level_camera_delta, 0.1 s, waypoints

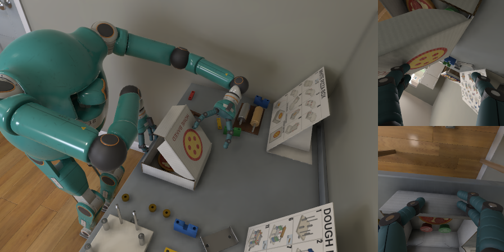R -108 751 687, 27 96 -9, 21 4 98, 62, tips 0 -40 146, 12 39 146, -12 39 147. L 125 645 651, -47 46 -75, 86 41 -29, 120, tips 0 69 146, 12 -67 147, -12 -68 146. Base. Camera 798, 4 68 73, 100 -7 0

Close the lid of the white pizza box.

R499499500500500500501t500500500i500500500m500501500 L474546497513501527501t500501500i500498500m500500500 B501500500
